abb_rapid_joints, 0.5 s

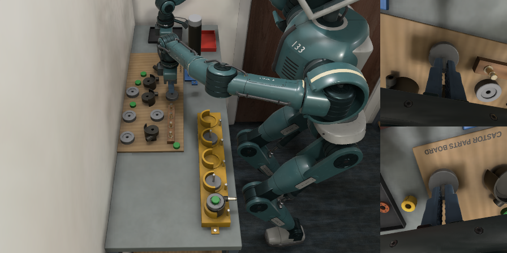R joints 103 50 -122 81 102 -70 26, 521 -350 56, 0 0 -100, 0 100 0, 6. L joints 90 -12 -105 51 100 -78 63, 501 -108 54, 0 0 -100, 0 100 0, 6. Torso joints 308. Base. Camera 454 949 1049, -2 -66 -75, -100 2 0
T_ROB_R: MoveAbsJ [103.1,50.4,-121.8,81.1,102.1,-70.2,26.2], vmax, fine, tool0;
T_ROB_R: g_MoveTo 6.4;
T_ROB_L: MoveAbsJ [90.4,-12.3,-105.5,51.4,100.3,-78.3,62.6], vmax, fine, tool0;
T_ROB_L: g_MoveTo 6.4;
Set_torso [308.5];
Set_base [0.0,0.0,0.0];

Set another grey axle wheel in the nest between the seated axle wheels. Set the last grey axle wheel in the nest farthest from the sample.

T_ROB_R: MoveAbsJ [107.9,47.7,-121.5,77.4,106.0,-75.4,24.4], vmax, fine, tool0;
T_ROB_R: g_MoveTo 0.4;
T_ROB_L: MoveAbsJ [94.6,-8.2,-103.1,58.2,101.3,-80.9,65.0], vmax, fine, tool0;
T_ROB_L: g_MoveTo 0.0;
Set_torso [307.6];
Set_base [0.1,0.0,0.0];
